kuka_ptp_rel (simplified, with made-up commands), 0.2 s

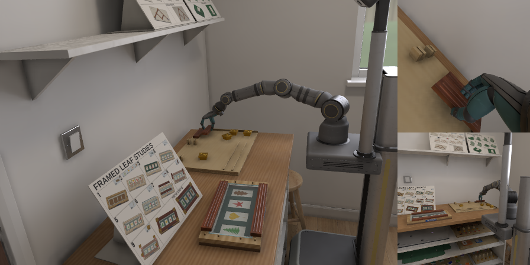R joints 22 68 26 44 -22 31 -4, 724 -98 47, 7 0 -100, 100 -1 7, 28, tips 13 18 104, 17 59 105, 4 59 105. Torso joints 558. Base. Camera 175 1564 702, 32 -88 -36, -95 -32 -7

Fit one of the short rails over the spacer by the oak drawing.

PTP_REL {A1 -0.04, A2 -0.09, A3 -0.04, A4 0.05, A5 0.02, A6 0.03, A7 0.06}
GRIP(13.7)
